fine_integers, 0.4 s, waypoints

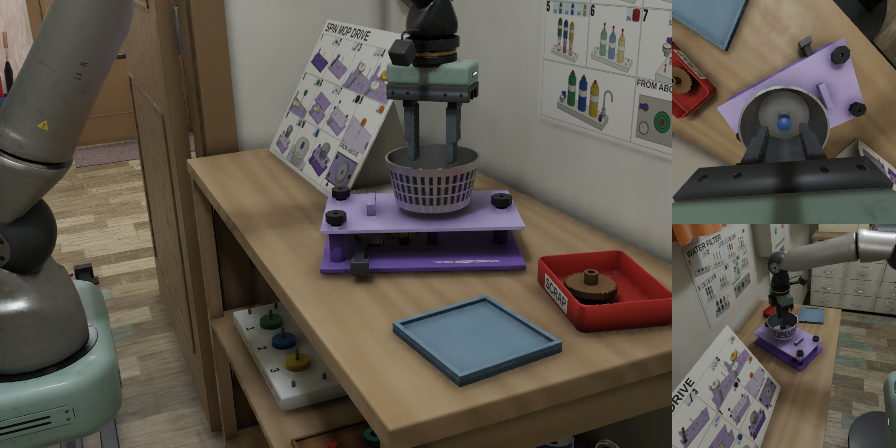R 584 -76 945, 0 0 -100, -68 73 0, 42. Base. Camera 128 -935 1214, 32 88 -35, 93 -36 -5
58404,-7589,94452,11474,-29236,-19,4240,0,0,0

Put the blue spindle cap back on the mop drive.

58398,-7588,101345,11479,-29229,-16,8262,1,20,0
